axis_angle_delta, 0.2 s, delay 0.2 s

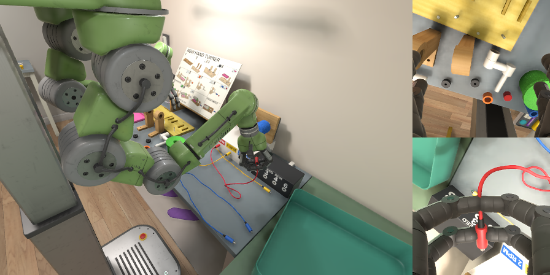R 448 -305 169, 23 -29 -93, -55 75 -37, 0, tips 19 -5 129, 18 4 129, -18 11 128, -18 -11 128. L 448 303 187, 0 0 -100, 34 -94 0, 126, tips 18 74 147, 18 -74 147, -18 -74 147, -18 74 147. Base. Camera -60 -540 635, 59 58 -56, 74 -67 7

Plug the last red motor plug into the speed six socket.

right position: 0.7 -7.6 -3.4; rotation: -0.30 -0.17 -0.94 17.0; thumb: 0.0 1.8 -1.5; index: 0.0 -2.8 -2.4; middle: 0.0 -2.7 -2.1; ring: 0.0 2.8 -2.1
left position: -0.1 0.0 0.0; rotation: -0.03 -0.99 0.17 0.1
base: 0.0 0.0 0.0
